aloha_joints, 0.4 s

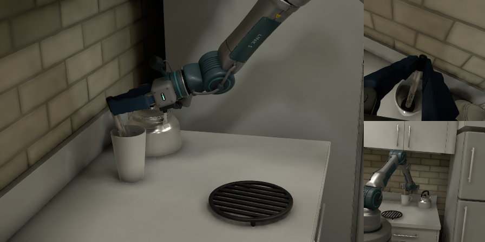R joints -72 52 86 127 42 34, 166 825 185, -25 93 -28, 97 26 0, 15. Torso joints 262. Camera -1056 277 625, 90 28 -34, 29 -96 -3
[-1.250, 0.901, 1.505, 2.225, 0.729, 0.587, 0.17, 0.262]

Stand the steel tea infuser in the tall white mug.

[-1.248, 0.948, 1.504, 2.261, 0.758, 0.537, 0.09, 0.262]
